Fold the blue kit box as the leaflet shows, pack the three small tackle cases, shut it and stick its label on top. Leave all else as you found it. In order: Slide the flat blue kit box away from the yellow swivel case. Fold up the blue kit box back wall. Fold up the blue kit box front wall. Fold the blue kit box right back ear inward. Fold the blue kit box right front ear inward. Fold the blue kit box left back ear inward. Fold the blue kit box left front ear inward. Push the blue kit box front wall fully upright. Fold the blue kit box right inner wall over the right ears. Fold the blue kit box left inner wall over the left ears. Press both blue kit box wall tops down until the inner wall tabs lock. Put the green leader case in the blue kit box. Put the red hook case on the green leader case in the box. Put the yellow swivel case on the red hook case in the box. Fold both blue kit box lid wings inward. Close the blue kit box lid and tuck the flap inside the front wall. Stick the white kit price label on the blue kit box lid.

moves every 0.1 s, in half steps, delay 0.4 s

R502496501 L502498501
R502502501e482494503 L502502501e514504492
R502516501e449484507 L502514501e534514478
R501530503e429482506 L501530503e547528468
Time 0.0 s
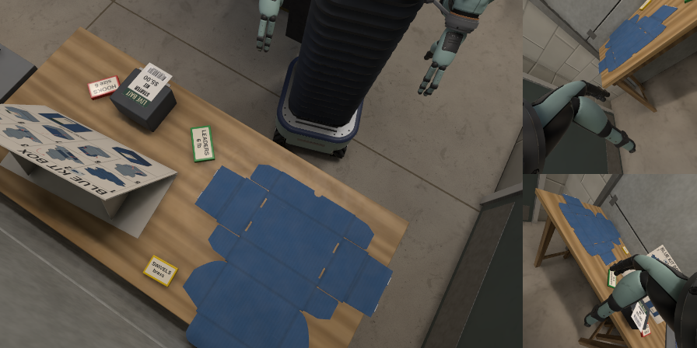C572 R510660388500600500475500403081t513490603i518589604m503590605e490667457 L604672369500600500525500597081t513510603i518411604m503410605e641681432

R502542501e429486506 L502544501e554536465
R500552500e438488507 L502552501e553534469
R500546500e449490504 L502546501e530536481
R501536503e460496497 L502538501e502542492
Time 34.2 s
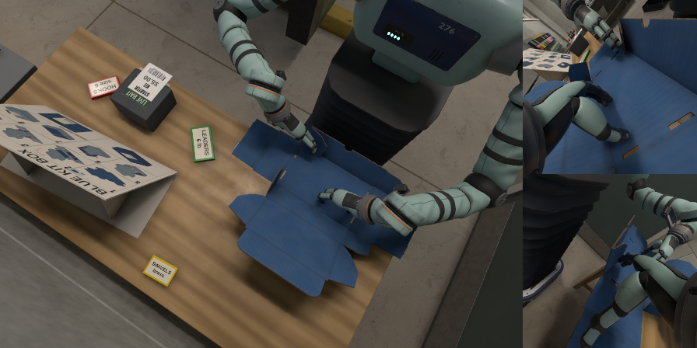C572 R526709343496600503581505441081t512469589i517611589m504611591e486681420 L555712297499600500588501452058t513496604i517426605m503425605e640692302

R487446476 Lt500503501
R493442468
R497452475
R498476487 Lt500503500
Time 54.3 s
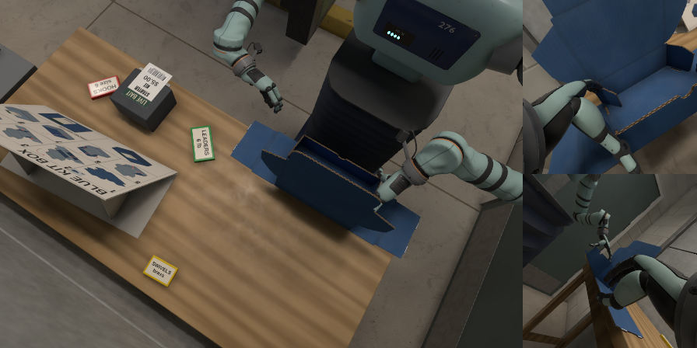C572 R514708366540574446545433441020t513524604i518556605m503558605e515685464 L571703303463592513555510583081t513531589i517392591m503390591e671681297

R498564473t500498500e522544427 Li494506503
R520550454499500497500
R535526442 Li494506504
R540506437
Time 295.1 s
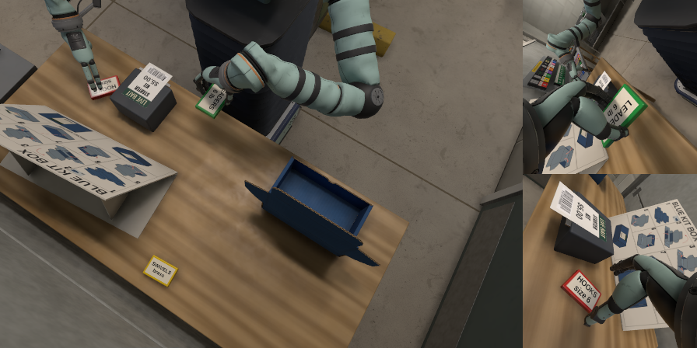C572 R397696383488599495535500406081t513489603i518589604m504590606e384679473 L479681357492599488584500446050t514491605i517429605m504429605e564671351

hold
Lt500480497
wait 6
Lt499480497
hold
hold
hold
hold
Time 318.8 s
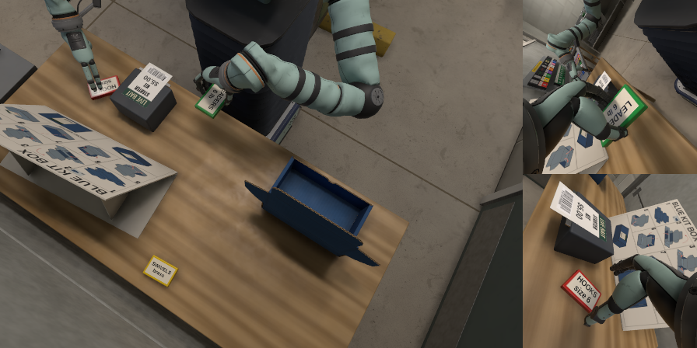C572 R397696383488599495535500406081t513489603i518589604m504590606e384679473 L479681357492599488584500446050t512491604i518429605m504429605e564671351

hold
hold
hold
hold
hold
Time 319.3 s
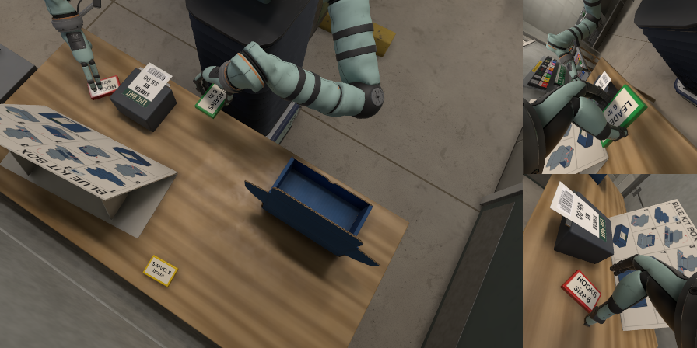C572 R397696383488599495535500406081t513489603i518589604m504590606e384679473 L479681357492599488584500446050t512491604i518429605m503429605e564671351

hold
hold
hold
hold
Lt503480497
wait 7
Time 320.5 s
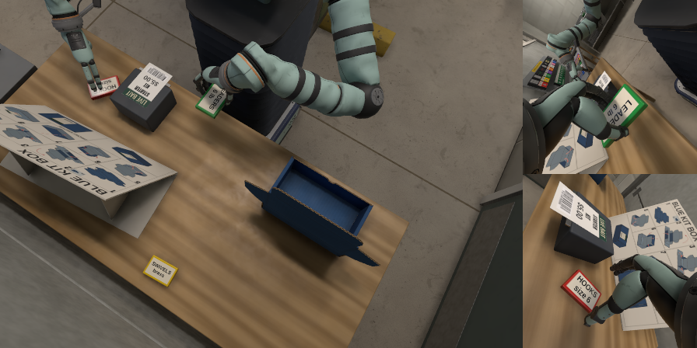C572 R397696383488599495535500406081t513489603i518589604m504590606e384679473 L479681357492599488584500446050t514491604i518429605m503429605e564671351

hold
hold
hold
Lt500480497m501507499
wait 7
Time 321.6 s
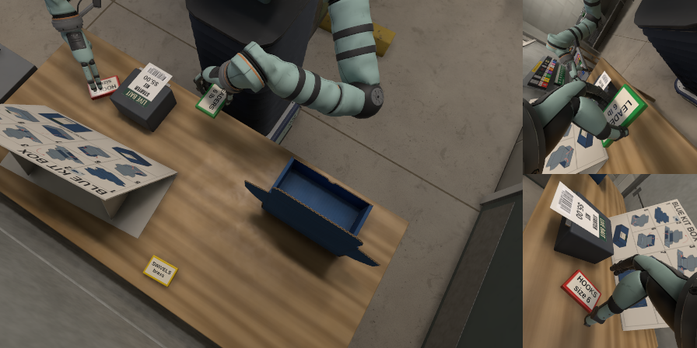C572 R397696383488599495535500406081t513489603i518589604m504590606e384679473 L479681357492599488584500446050t513491604i518429605m504429605e564671351

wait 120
Lt502480497i499514499
hold
hold
hold
hold
hold
hold
hold
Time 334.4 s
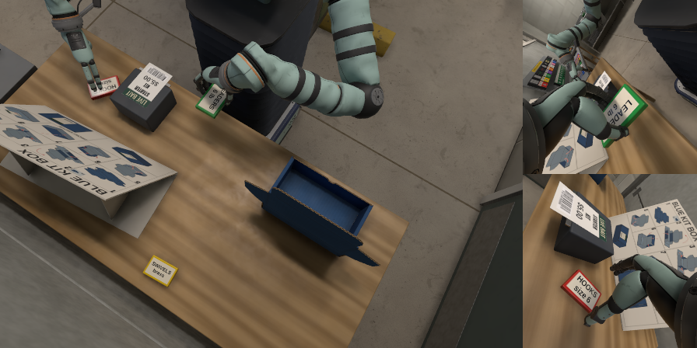C572 R397696383488599495535500406081t513489603i518589604m504590606e384679473 L479681357492599488584500446050t514491604i517429606m504429605e564671351

hold
hold
hold
hold
hold
hold
Lt500480497
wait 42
Lt499480497
hold
hold
hold
hold
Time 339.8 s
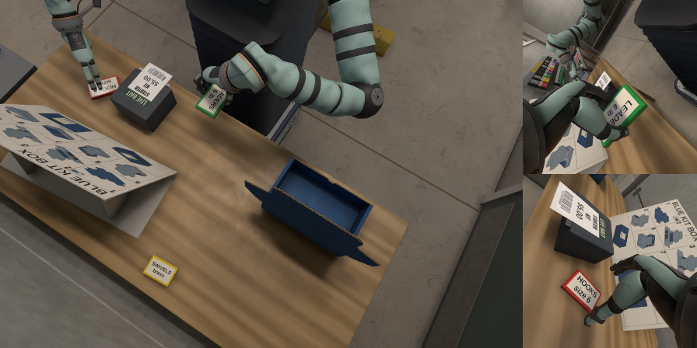C572 R397696383488599495535500406081t513489603i518589604m504590606e384679473 L479681357492599488584500446050t513491604i517429606m504429605e564671351

hold
hold
Lt502480497i500513499
hold
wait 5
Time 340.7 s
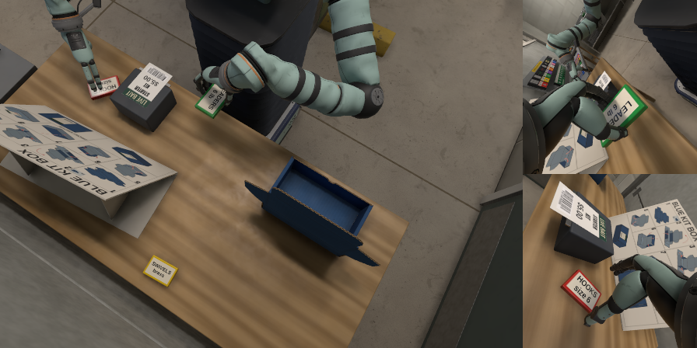C572 R397696383488599495535500406081t513489603i518589604m504590606e384679473 L479681357492599488584500446050t512491604i518429606m504429605e564671351

hold
Lt503480497
hold
hold
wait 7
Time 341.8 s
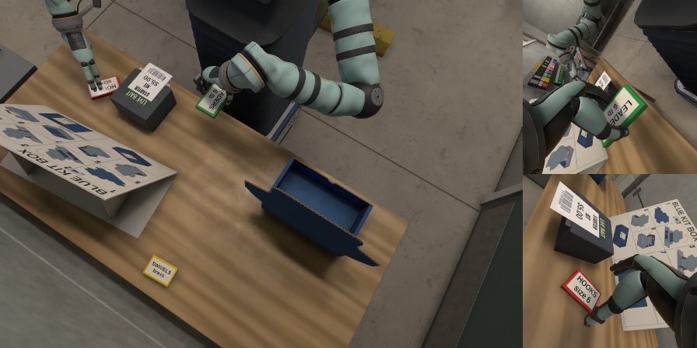C572 R397696383488599495535500406081t513489603i518589604m504590606e384679473 L479681357492599488584500446050t513491604i518429606m504429605e564671351

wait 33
Lt500480497
hold
hold
hold
hold
hold
hold
hold
hold
hold
hold
hold
hold
hold
hold
hold
hold
hold
hold
hold
Lt502480497
hold
hold
hold
hold
hold
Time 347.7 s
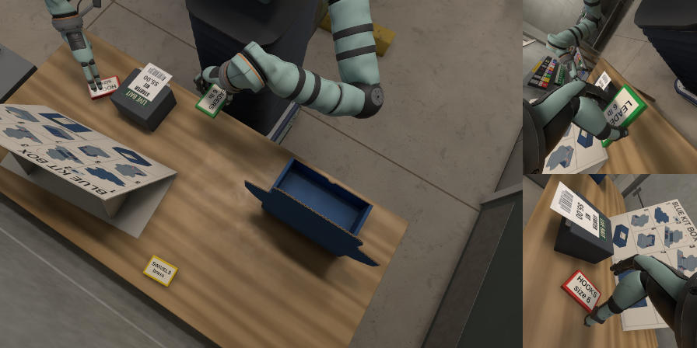C572 R397696383488599495535500406081t513489603i518589604m504590606e384679473 L479681357492599488584500446050t513491604i518429606m504429605e564671351

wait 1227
Lt500480497i499513498
hold
hold
hold
hold
hold
hold
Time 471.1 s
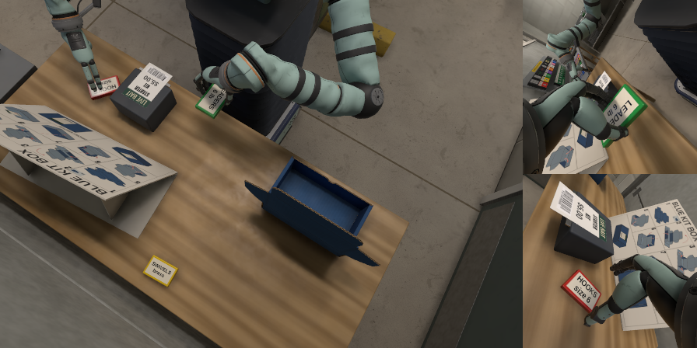C572 R397696383488599495535500406081t513489603i518589604m504590606e384679473 L479681357492599488584500446050t513491604i517429605m504429605e564671351

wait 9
Lt502480498
hold
hold
hold
hold
hold
hold
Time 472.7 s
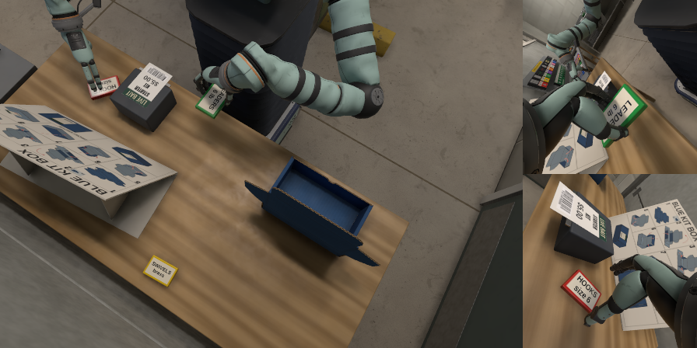C572 R397696383488599495535500406081t513489603i518589604m504590606e384679473 L479681357492599488584500446050t513492605i517429605m504429605e564671351

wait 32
Lt500479497i500513499
hold
hold
hold
hold
hold
hold
hold
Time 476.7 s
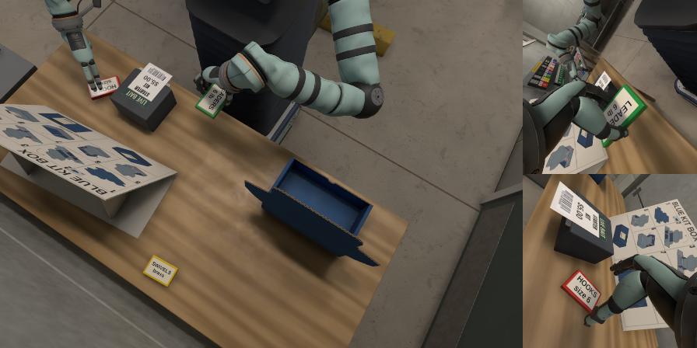C572 R397696383488599495535500406081t513489603i518589604m504590606e384679473 L479681357492599488584500446050t512491605i518429605m504429605e564671351

hold
hold
Lt502479497
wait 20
Lt503479497m499507498
hold
hold
hold
hold
Lt500479497
hold
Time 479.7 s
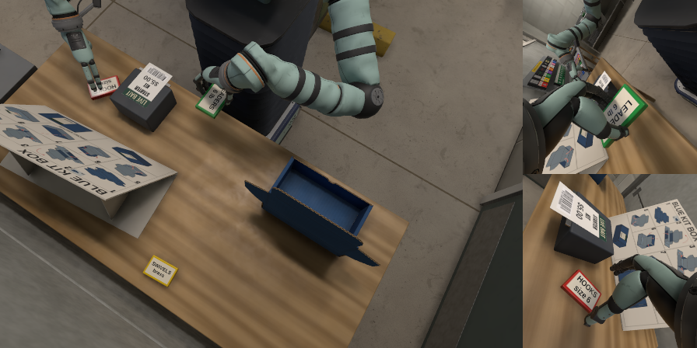C572 R397696383488599495535500406081t513489603i518589604m504590606e384679473 L479681357492599488584500446050t514492605i517429605m503429605e564671351

hold
hold
hold
hold
hold
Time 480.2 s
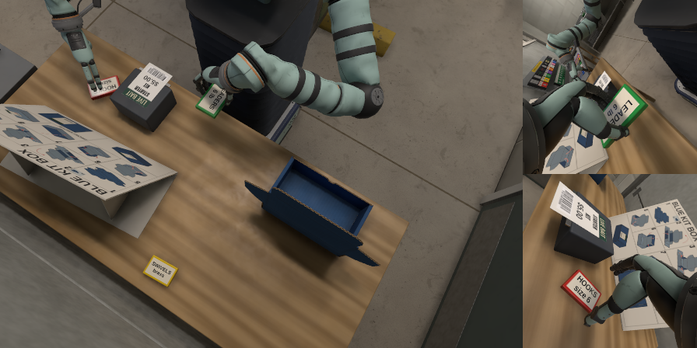C572 R397696383488599495535500406081t513489603i518589604m504590606e384679473 L479681357492599488584500446050t514492605i517429605m503429605e564671351

hold
hold
Lt499479497m501507499
hold
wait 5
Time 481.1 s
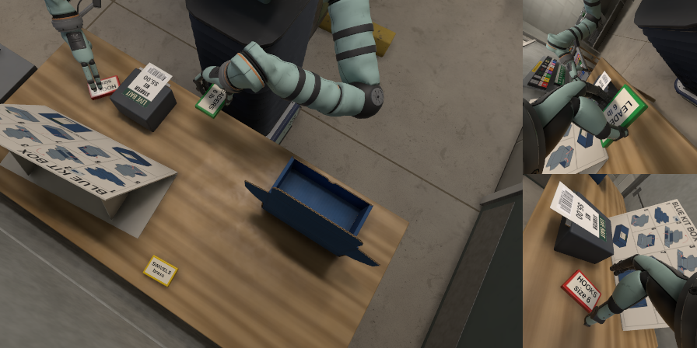C572 R397696383488599495535500406081t513489603i518589604m504590606e384679473 L479681357492599488584500446050t512491605i518429605m503429605e564671351

hold
hold
Lt502480497
hold
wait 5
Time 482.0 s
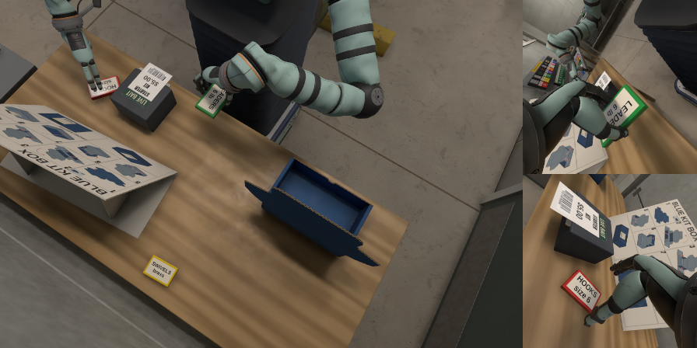C572 R397696383488599495535500406081t513489603i518589604m504590606e384679473 L479681357492599488584500446050t513491605i518429605m503429605e564671351

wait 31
Lt503480497m500507500
hold
hold
hold
hold
Lt500480497
hold
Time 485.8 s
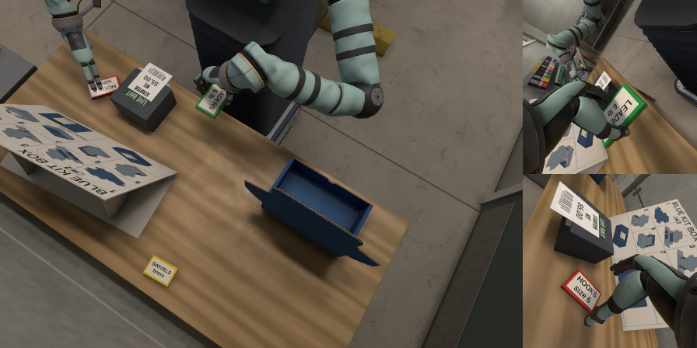C572 R397696383488599495535500406081t513489603i518589604m504590606e384679473 L479681357492599488584500446050t514491605i518429605m503429606e564671351

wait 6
Lt499480497
hold
hold
hold
hold
hold
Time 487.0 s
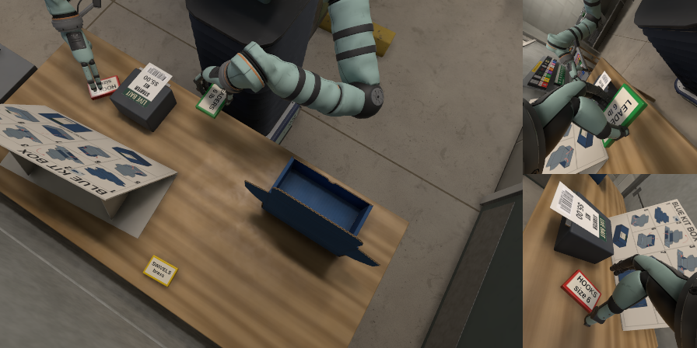C572 R397696383488599495535500406081t513489603i518589604m504590606e384679473 L479681357492599488584500446050t514491605i518429605m503429606e564671351

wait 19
Lt502480497m500507498
hold
hold
hold
hold
hold
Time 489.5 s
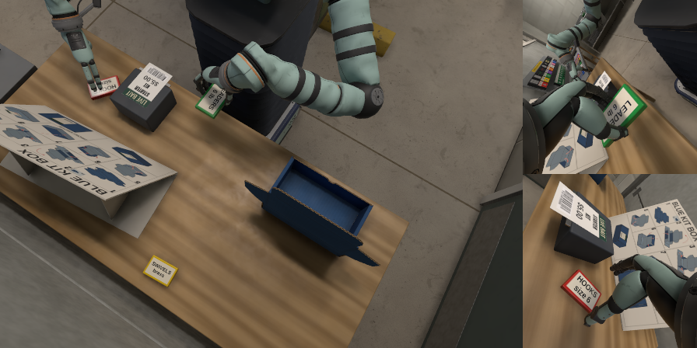C572 R397696383488599495535500406081t513489603i518589604m504590606e384679473 L479681357492599488584500446050t513491605i518429605m503429605e564671351

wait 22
Lt500480497m500507499
hold
hold
hold
hold
hold
hold
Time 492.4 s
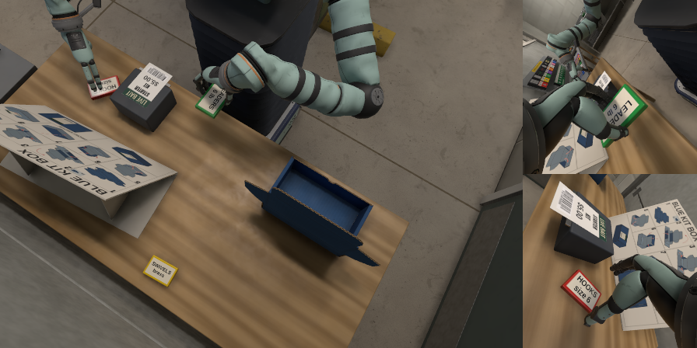C572 R397696383488599495535500406081t513489603i518589604m504590606e384679473 L479681357492599488584500446050t513491605i518429605m503429605e564671351

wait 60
Lt502480497
hold
hold
hold
hold
hold
hold
hold
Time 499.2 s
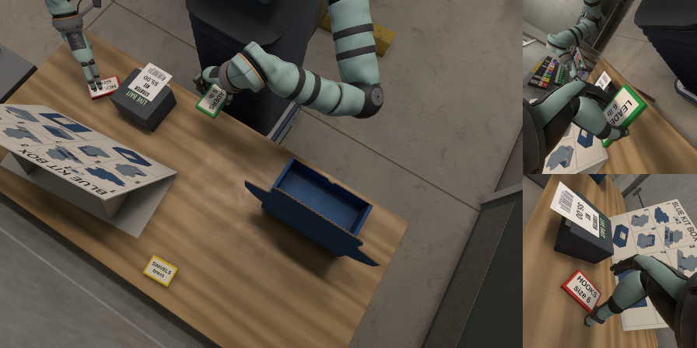C572 R397696383488599495535500406081t513489603i518589604m504590606e384679473 L479681357492599488584500446050t513491605i518429605m503429605e564671351

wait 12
Lt500480497m501506500
hold
hold
hold
hold
hold
hold
hold
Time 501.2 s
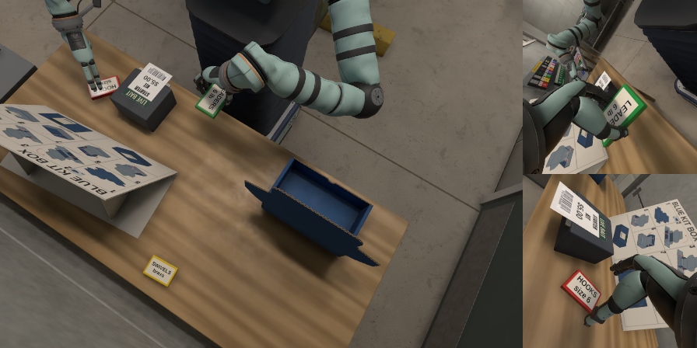C572 R397696383488599495535500406081t513489603i518589604m504590606e384679473 L479681357492599488584500446050t512491605i518429605m504428606e564671351

hold
hold
hold
hold
hold
hold
hold
Lt502480497m500507499
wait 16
Lt503480497m499507499
hold
hold
hold
hold
hold
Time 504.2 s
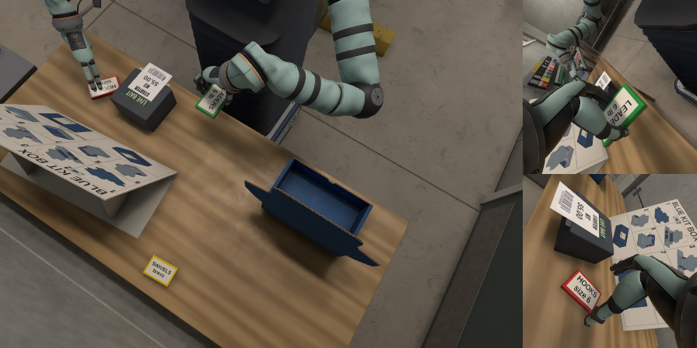C572 R397696383488599495535500406081t513489603i518589604m504590606e384679473 L479681357492599488584500446050t514491605i518429605m503429606e564671351

hold
Lt500480497
hold
hold
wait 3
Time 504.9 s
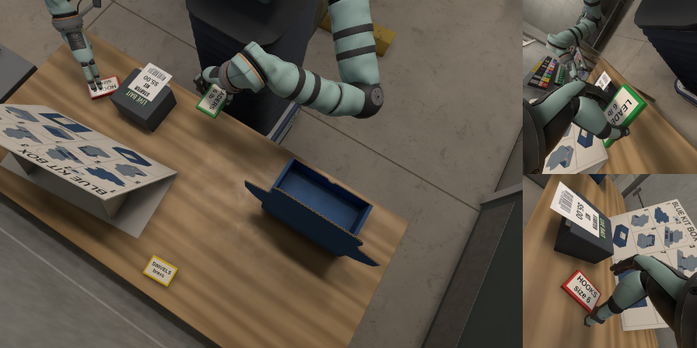C572 R397696383488599495535500406081t513489603i518589604m504590606e384679473 L479681357492599488584500446050t514491605i518429605m503429606e564671351

Lt499480497m501507499
hold
hold
hold
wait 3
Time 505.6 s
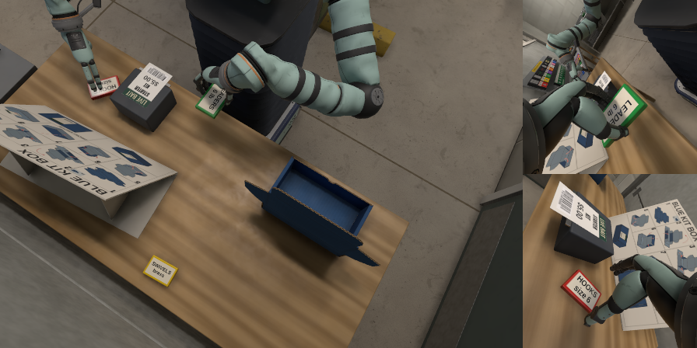C572 R397696383488599495535500406081t513489603i518589604m504590606e384679473 L479681357492599488584500446050t513491605i518429605m504429606e564671351

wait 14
Lt502480497
hold
hold
hold
hold
hold
hold
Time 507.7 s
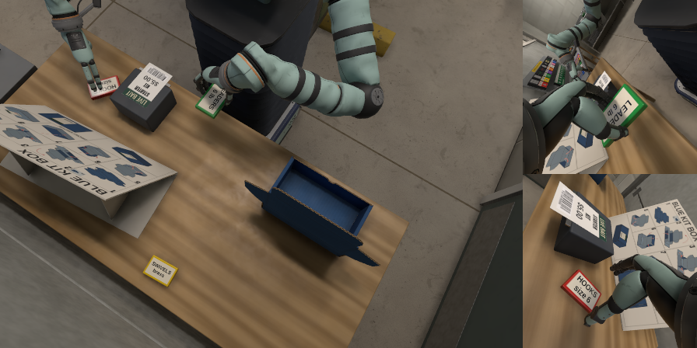C572 R397696383488599495535500406081t513489603i518589604m504590606e384679473 L479681357492599488584500446050t513491605i518429605m504429606e564671351

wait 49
Lt500480497
hold
hold
hold
hold
hold
hold
hold
hold
hold
hold
hold
hold
hold
hold
hold
hold
hold
hold
hold
hold
hold
hold
hold
hold
hold
hold
hold
hold
hold
hold
Lt502480497m499507499
hold
hold
hold
hold
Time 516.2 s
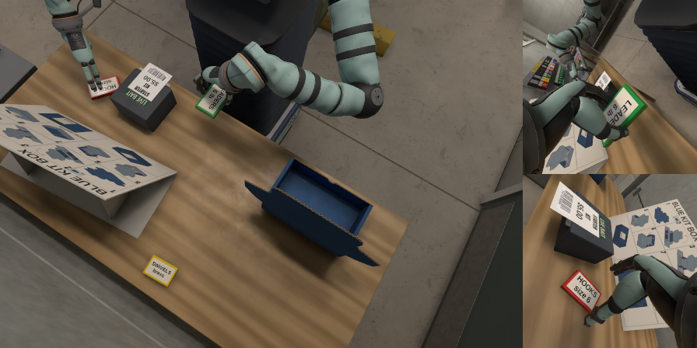C572 R397696383488599495535500406081t513489603i518589604m504590606e384679473 L479681357492599488584500446050t513491605i518429605m504429606e564671351

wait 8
Lt500480497m501507499
hold
hold
hold
hold
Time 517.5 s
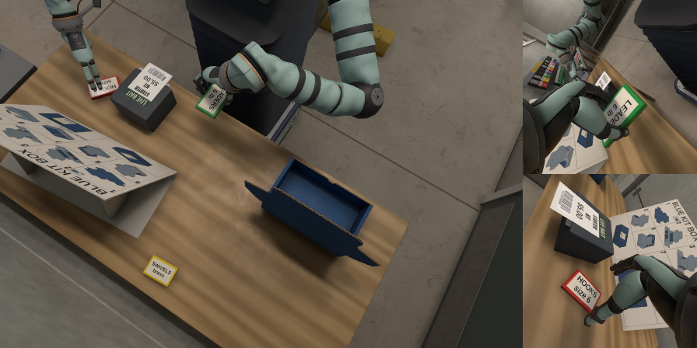C572 R397696383488599495535500406081t513489603i518589604m504590606e384679473 L479681357492599488584500446050t513491605i518429605m503429606e564671351

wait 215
Lt502480497m499508498
hold
hold
hold
hold
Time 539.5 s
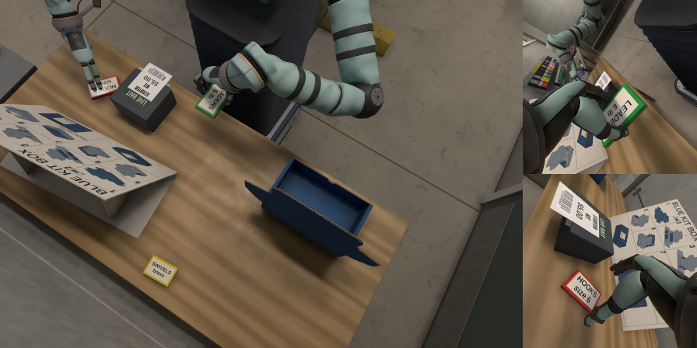C572 R397696383488599495535500406081t513489603i518589604m504590606e384679473 L479681357492599488584500446050t513491605i518429605m504429606e564671351

hold
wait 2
Lt500480497m501507499
hold
hold
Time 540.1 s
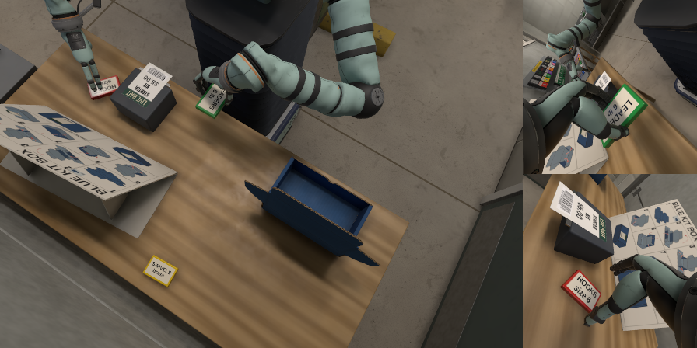C572 R397696383488599495535500406081t513489603i518589604m504590606e384679473 L479681357492599488584500446050t514491605i517429605m503429605e564671351

hold
hold
hold
hold
Lt499480497
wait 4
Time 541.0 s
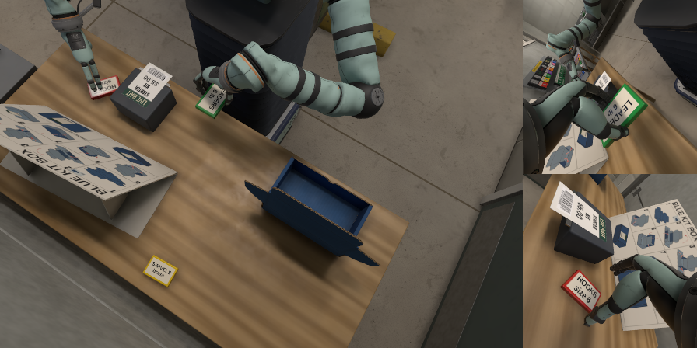C572 R397696383488599495535500406081t513489603i518589604m504590606e384679473 L479681357492599488584500446050t514491605i518429605m503429605e564671351

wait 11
Lt502480497
hold
hold
hold
hold
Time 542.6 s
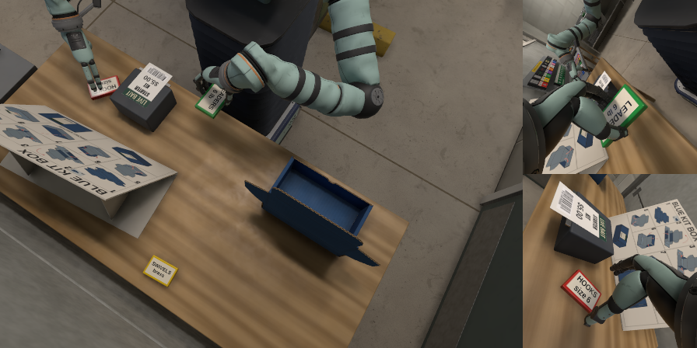C572 R397696383488599495535500406081t513489603i518589604m504590606e384679473 L479681357492599488584500446050t512491605i518429605m503429605e564671351

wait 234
Lm500506500
hold
hold
hold
hold
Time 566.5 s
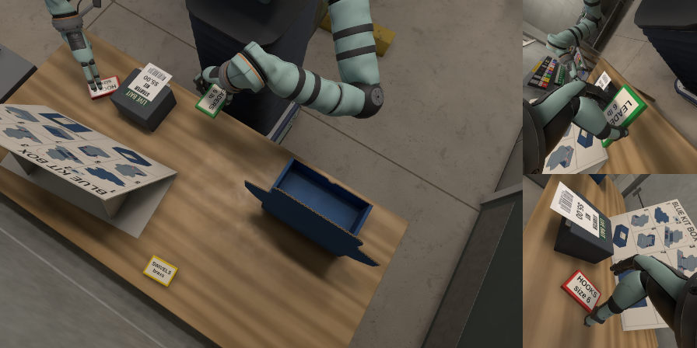C572 R397696383488599495535500406081t513489603i518589604m504590606e384679473 L479681357492599488584500446050t513491605i518429605m503429605e564671351

hold
hold
hold
hold
hold
hold
hold
hold
hold
hold
hold
hold
hold
hold
hold
hold
hold
hold
hold
hold
hold
hold
hold
hold
hold
hold
hold
hold
hold
hold
hold
hold
hold
hold
hold
hold
hold
hold
hold
hold
hold
hold
hold
hold
hold
hold
hold
hold
hold
hold
hold
hold
hold
hold
hold
hold
hold
Lm500507499
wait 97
Lm501508498
hold
hold
hold
hold
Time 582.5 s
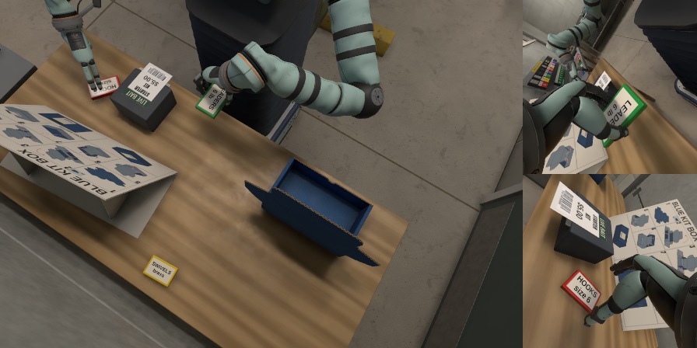C572 R397696383488599495535500406081t513489603i518589604m504590606e384679473 L479681357492599488584500446050t513491605i518429605m503429606e564671351

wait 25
Lt503480497m500507499
hold
hold
hold
hold
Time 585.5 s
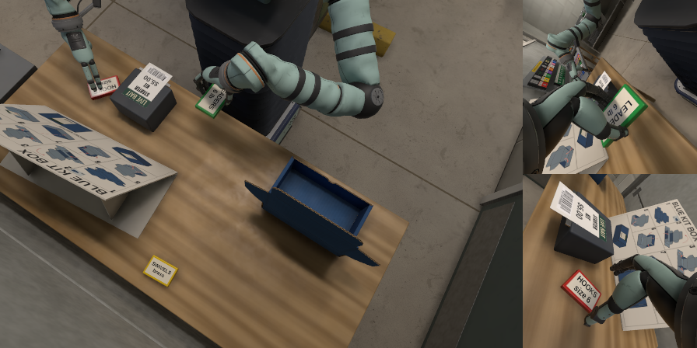C572 R397696383488599495535500406081t513489603i518589604m504590606e384679473 L479681357492599488584500446050t513491605i518429605m504429605e564671351

hold
Lt500480497
hold
hold
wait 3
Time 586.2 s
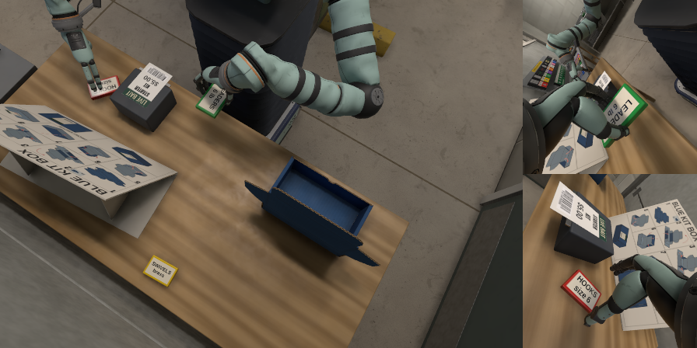C572 R397696383488599495535500406081t513489603i518589604m504590606e384679473 L479681357492599488584500446050t514491605i518429605m504429605e564671351

hold
hold
hold
hold
hold
Lt499480497
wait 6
